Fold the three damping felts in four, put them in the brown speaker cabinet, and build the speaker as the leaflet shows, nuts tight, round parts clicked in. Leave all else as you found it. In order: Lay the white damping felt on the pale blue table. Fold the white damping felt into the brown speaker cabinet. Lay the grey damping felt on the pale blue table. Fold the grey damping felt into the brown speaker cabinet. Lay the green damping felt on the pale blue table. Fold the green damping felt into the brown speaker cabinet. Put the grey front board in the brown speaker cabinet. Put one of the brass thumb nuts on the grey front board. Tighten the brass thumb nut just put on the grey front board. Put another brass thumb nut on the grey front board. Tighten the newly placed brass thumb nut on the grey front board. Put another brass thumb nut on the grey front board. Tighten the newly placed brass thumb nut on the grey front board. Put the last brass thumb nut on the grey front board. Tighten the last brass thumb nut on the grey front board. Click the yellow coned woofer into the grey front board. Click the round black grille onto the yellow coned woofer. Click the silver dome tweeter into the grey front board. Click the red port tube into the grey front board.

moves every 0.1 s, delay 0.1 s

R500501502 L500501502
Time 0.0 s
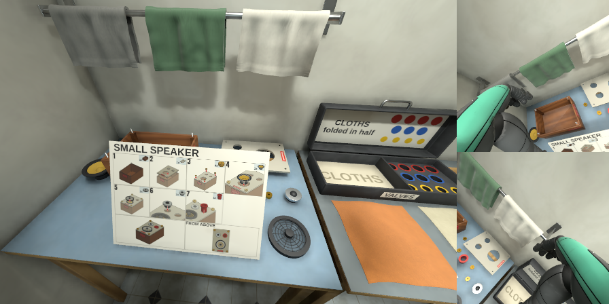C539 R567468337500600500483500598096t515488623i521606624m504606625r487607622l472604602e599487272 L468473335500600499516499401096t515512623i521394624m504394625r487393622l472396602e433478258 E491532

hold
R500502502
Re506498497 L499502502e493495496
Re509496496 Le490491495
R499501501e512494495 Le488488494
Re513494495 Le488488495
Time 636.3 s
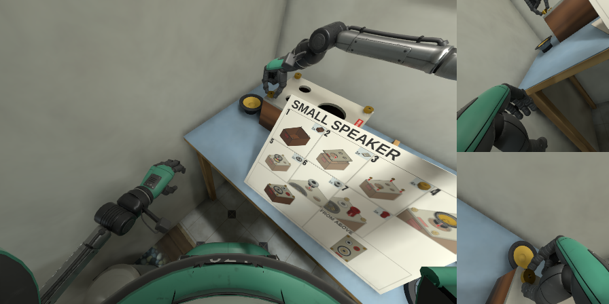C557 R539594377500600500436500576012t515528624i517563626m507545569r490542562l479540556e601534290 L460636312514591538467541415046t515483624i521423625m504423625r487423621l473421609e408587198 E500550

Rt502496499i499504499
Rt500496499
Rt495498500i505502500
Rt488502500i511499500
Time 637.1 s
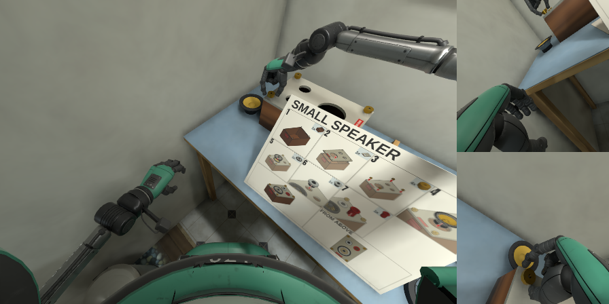C557 R539595377500600500436500576008t501530624i531560625m507545569r490542562l479540556e601534290 L460636312514591538467541415046t515483624i521423625m504423625r487423621l473421609e408587198 E500550

Rt508511499i493489497
Rt510507500i495492498
Ri495493498
Rt510507499
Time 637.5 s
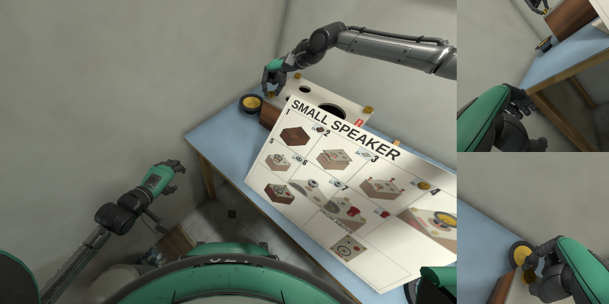C557 R539594377500600500436500576003t503533624i528556625m507545569r490542562l479540556e601534290 L460636312514591538467541415046t515483624i521423625m504423625r487423621l473421609e408587198 E500550

Rt510507498i494493497
Rt511508497i493493496
Rt512508497i493492496
Rt511510497i494491496
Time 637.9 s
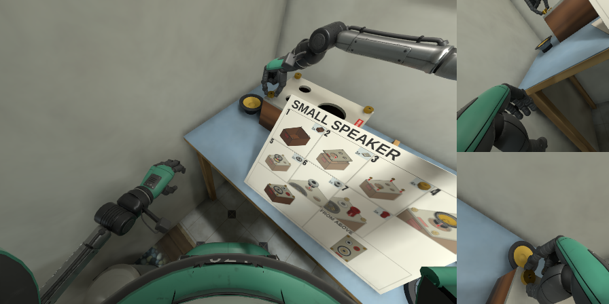C557 R539594377500600500436500576008t508530624i523560625m507545569r490542562l479540556e601534290 L460636312514591538467541415046t515483624i521423625m504423625r487423621l473421609e408587198 E500550

Rt510511497i496490497
hold
Rt504500500i498501500
Rt503497500i499504500
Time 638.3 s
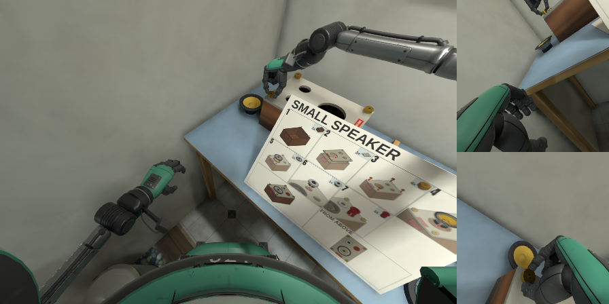C557 R539595377500600500436500576011t515528624i516562626m507545569r490542562l479540556e601534290 L460636312514591538467541415046t515483624i521423625m504423625r487423621l473421609e408587198 E500550

Rt502495499i499505499
Rt497497499i502503499
Rt490499500i508500500
Rt485504500i514496500
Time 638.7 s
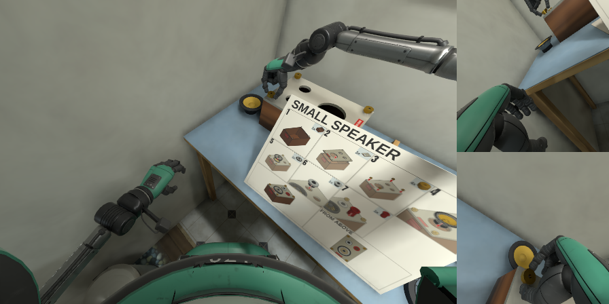C557 R539595377500600500436500576017t515524624i517567625m507545569r490542562l479540556e601534290 L460636312514591538467541415046t515483624i521423625m504423625r487423621l473421609e408587198 E500550

Rt486507500i514493500
Rt493508500i507492500
Rt501510500i499491499
Rt507511499i493489497
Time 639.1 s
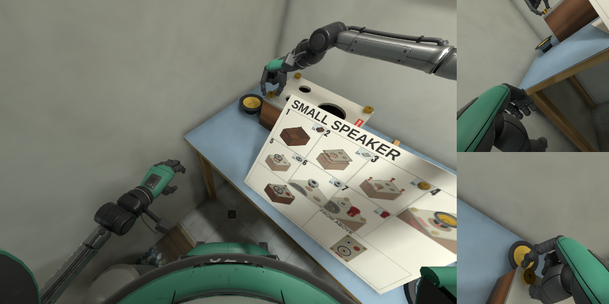C557 R539595377500600500436500576006t501531624i531559625m507545569r490542562l479540556e601534290 L460636312514591538467541415046t515483624i521423625m504423625r487423621l473421609e408587198 E500550

Rt508511499i493489497
Rt509507499i495493497
Rt510506499i495493497
Rt511506498i495493497
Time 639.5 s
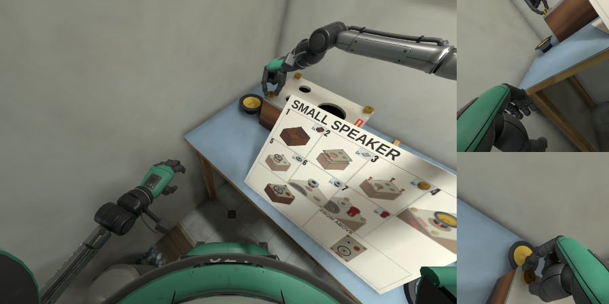C557 R539594377500600500436500576003t503533624i528557625m507545569r490542562l479540556e601534290 L460636312514591538467541415046t515483624i521423625m504423625r487423621l473421609e408587198 E500550

Rt511507498i494493497
Rt512508497i494492496
Rt512509497i494492496
Rt511510497i494491497
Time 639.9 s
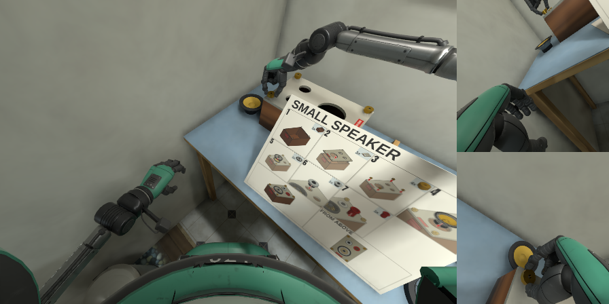C557 R539595377500600500436500576009t509529624i522561625m507545569r490542562l479540556e601534290 L460636312514591538467541415046t515483624i521423625m504423625r487423621l473421609e408587198 E500550

Rt510511497
hold
Rt503498500i499502500
Rt502496500i499504500
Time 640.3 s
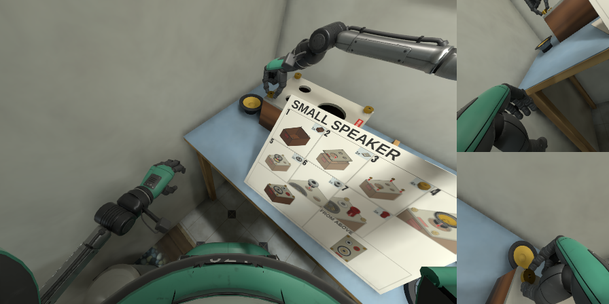C557 R539595377500600500436500576011t516528624i515563626m507545569r490542562l479540556e601534290 L460636312514591538467541415046t515483624i521423625m504423625r487423621l473421609e408587198 E500550

Rt499496499i500504499
Rt493498499i506502499
Rt486502500i512498500
Rt485506500i515494500
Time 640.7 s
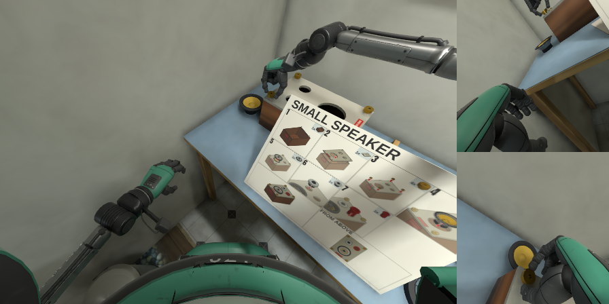C557 R539595377500600500436500576017t513524624i519567625m507545569r490542562l479540556e601534290 L460636312514591538467541415046t515483624i521423625m504423625r487423621l473421609e408587198 E500550

Rt490508500i510492500
Rt498509500i502491499
Rt505511499i495490498
Rt508511499i493489497
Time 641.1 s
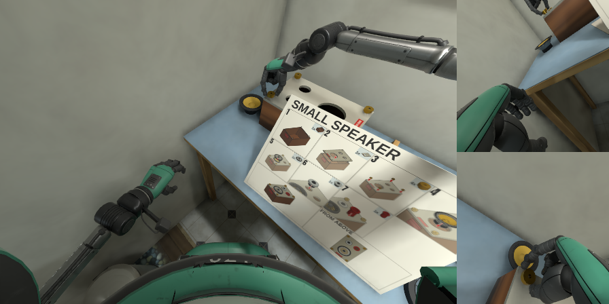C557 R539595377500600500436500576004t501533624i530557625m507545569r490542562l479540556e601534290 L460636312514591538467541415046t515483624i521423625m504423625r487423621l473421609e408587198 E500550

Rt510507499i495492497
Ri495492497
Rt510507499
Rt511507498i494493497
Rt512508497i493493496
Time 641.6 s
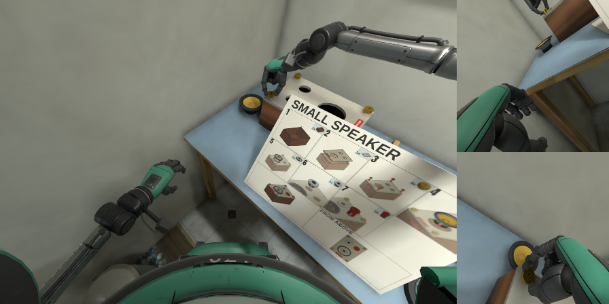C557 R539595377500600500436500576004t503533624i528558625m507545569r490542562l479540556e601534290 L460636312514591538467541415046t515483624i521423625m504423625r487423621l473421609e408587198 E500550

Rt513508497i493492496
Rt513510497i494491496
Ri495489497
Rt509513497
